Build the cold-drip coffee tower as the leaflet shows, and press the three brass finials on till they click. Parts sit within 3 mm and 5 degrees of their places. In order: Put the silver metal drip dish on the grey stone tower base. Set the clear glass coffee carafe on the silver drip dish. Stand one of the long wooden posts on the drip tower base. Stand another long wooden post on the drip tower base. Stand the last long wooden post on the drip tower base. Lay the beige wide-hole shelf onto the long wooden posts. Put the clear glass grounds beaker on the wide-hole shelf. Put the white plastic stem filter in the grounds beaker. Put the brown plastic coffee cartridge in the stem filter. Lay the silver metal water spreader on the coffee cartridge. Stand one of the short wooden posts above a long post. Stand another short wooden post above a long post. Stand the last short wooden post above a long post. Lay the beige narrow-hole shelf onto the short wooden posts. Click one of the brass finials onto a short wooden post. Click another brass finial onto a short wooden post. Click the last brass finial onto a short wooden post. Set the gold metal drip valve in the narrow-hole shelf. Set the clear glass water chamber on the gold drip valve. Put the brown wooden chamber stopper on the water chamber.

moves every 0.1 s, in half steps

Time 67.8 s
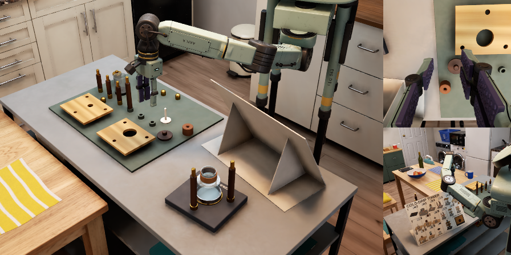C536 R461700574495600494433501574038e551665579

R447502603504504495500
R448502602504504495500
R447502603504506497500
R449502600504504497500
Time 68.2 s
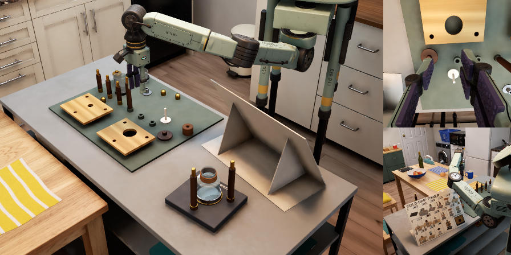C536 R450701596498600497435501576038e538666589

R449506600504504497500
R453508591504504497500
R465510572503504499500
R477512547
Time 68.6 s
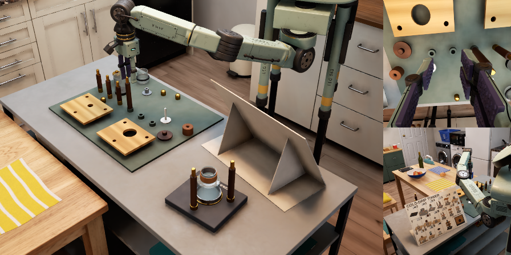C536 R441702615500600499438501578038e527667603

R489508522
hold
hold
hold
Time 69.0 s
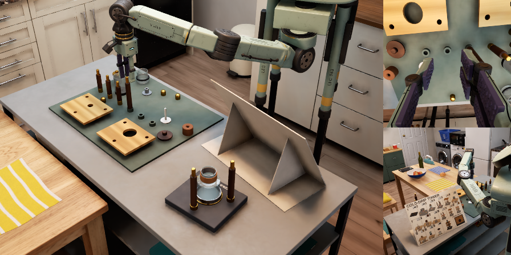C536 R440703617500600499438500578038e526668604

hold
B499499500
B492494500
B480485500
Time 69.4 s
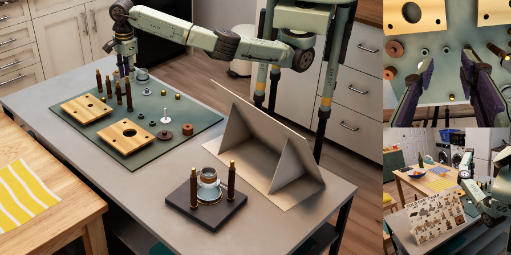C536 R439703619500600500438500578038e525668605

B468477501
B464473501
B468476501
R500502496 B479484501
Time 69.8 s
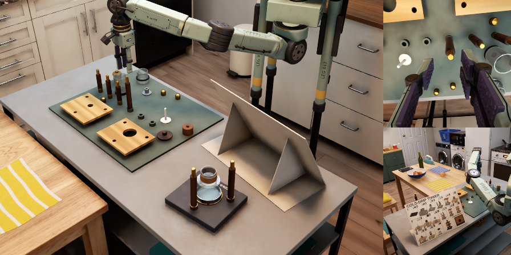C536 R435703636500600499438500578038e521668621

hold
hold
hold
hold
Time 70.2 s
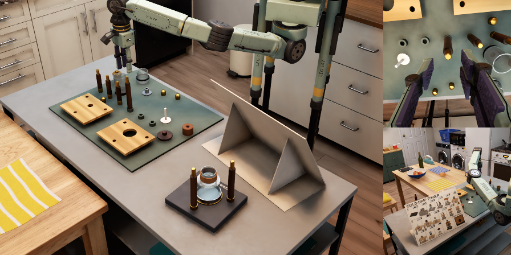C536 R435703635500600500437500578038e521668623

hold
hold
hold
R500516500
R502536501
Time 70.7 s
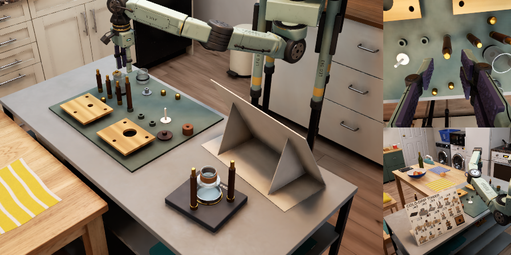C536 R435704636500600500438500578038e521668623

R503558499
R500570500
R500574500
R499574502
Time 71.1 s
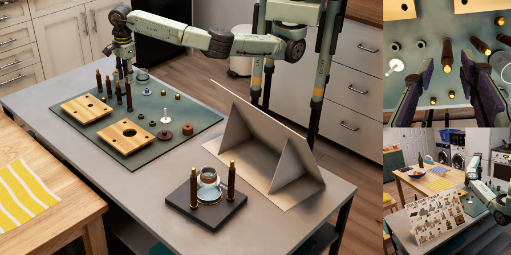C536 R435717636500600499437500578038e522674618

R500556500
R500536500503500499492
R500516500
R500508500500500500474
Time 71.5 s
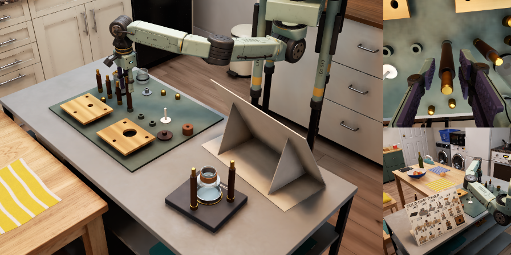C536 R435726636500600501437500578031e522678615

R500504500
hold
R500502500
hold
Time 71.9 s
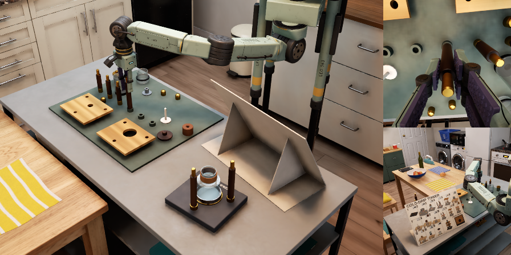C536 R435727636500600500437500578018e522678615

hold
R500486500
R500466500
R504444495
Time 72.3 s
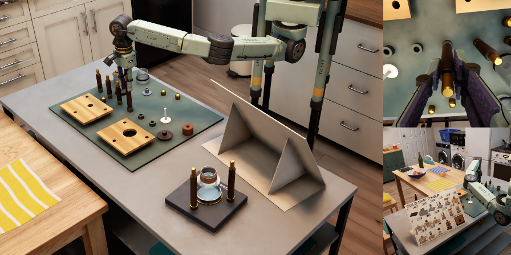C536 R435724636500600500437500578018e522677616

R509436487
R522450464
R536474444
R548490424
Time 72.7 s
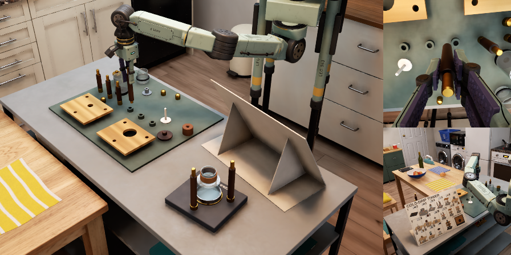C536 R439714629500600500437500578018e526672613

R556498412
R561500403
R563502404
R562502406
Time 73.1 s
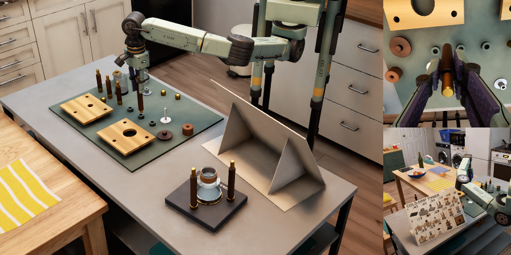C536 R451714611499600500437500578018e539671600

R563502404
R560500405
R561500403
R563502404
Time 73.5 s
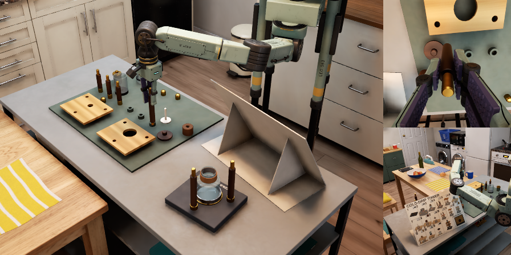C536 R463714591500600500437500578018e552672591

R561502407
R561500403
R559500406
R561500403
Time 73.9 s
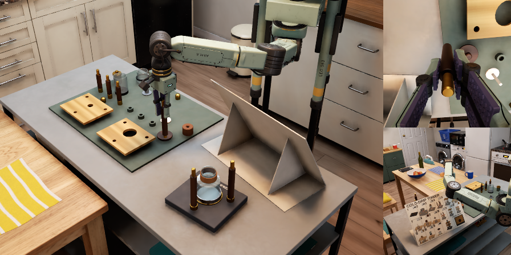C536 R476714571500600500437500578018e563673586

R559502406
R562500406
R562502406
R562502406
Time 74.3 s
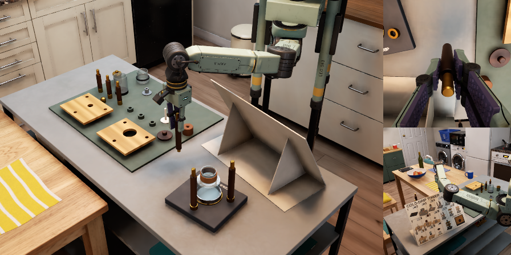C536 R488714552500600500438500578018e570674584

R560502405
R558500408
R554500417
R542500436
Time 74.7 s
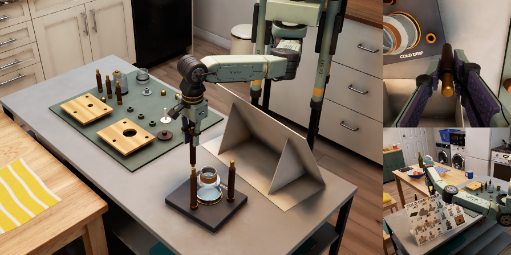C536 R500715533500600501437499578018e572675583

R528500456
R512500479
R504500493
hold
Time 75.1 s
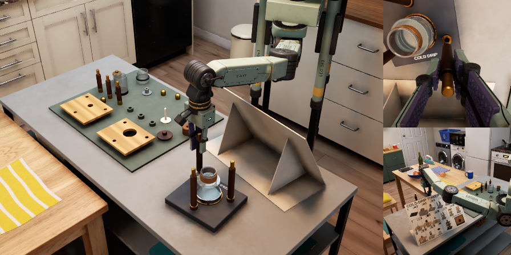C536 R504715527500600500438500578018e572675583

hold
R495508497
R490514493502500501500
R489520490
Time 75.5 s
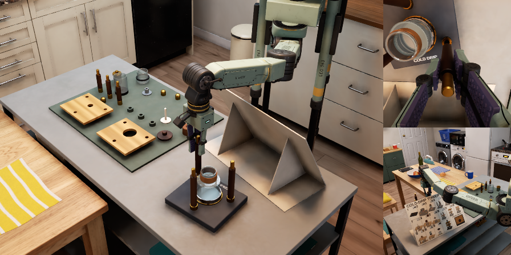C536 R503717526500600501438499578018e570676583

R493520492
R497520496
R498518499
R500518500
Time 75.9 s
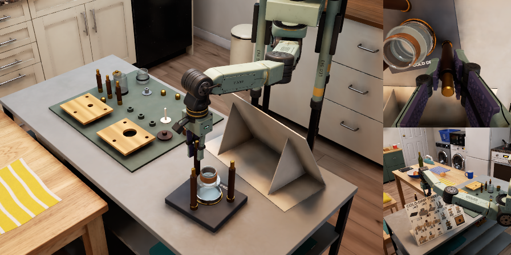C536 R502721525500600501437499578018e569678583

R500516500
R500510500
hold
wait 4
R501500498
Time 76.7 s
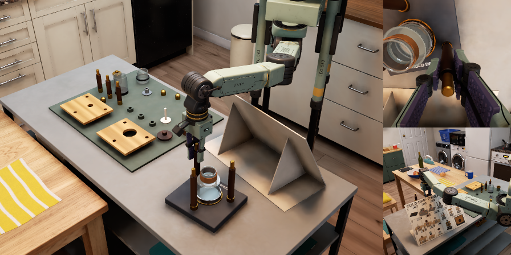C536 R502723525500600501437499578018e570679582

hold
hold
hold
R500500500500500500514
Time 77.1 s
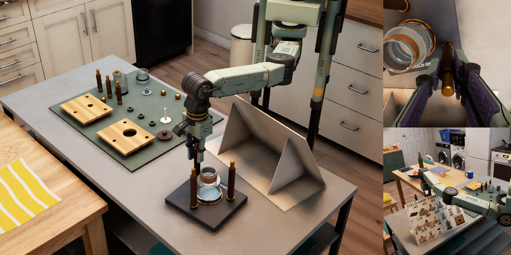C536 R502723525500600501438499578018e570679582

hold
hold
hold
hold
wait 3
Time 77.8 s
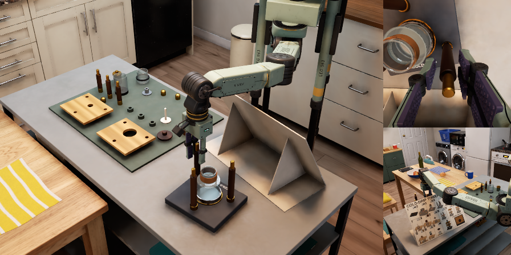C536 R502723525500600501438499578032e570679582

R500482500
R500462500
R500432500
R499418502
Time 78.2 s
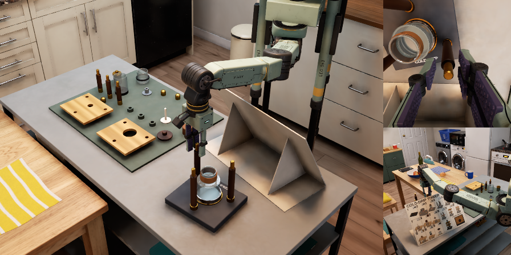C536 R502713525499600501438499578032e567676584

R495424506498504499500
R488444516498510499506
R476470531500518500500
R465490545500528500500
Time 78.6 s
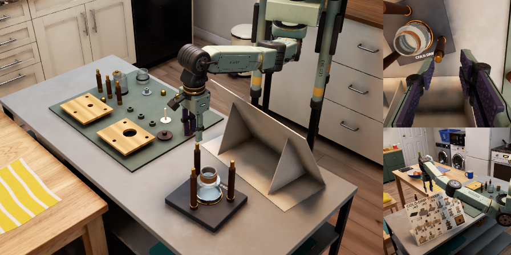C536 R499703529499600501445499583038e562670588

R454504558500536500500
R449510564500538500500
R448512566500538500500
R448512566500538500500
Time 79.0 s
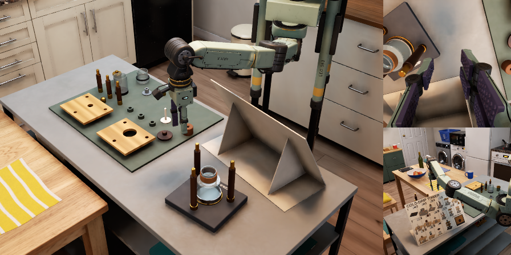C536 R489705542500600500469500595038e563670587

R448514566500540500500
R448514566502540501500
R448514566502540501500
R448514566500540500500
